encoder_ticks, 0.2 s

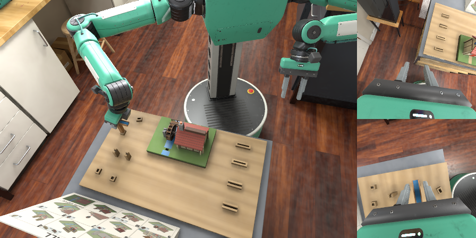R joints 60 84 -64 111 -107 104 141, 435 -567 101, -16 -32 -94, -90 43 0, 36. L joints 95 39 -91 133 -117 81 77, 494 77 186, 50 -18 -85, -34 -94 0, 40. Torso joints 527. Camera 987 -314 848, -57 -1 -82, 11 99 -9
2735,3008,1315,3314,833,3227,3648,36,3132,2493,1017,3562,721,2966,2924,40,527

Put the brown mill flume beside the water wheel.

2735,3007,1315,3313,831,3229,3648,36,3132,2493,1017,3562,721,2966,2924,40,527
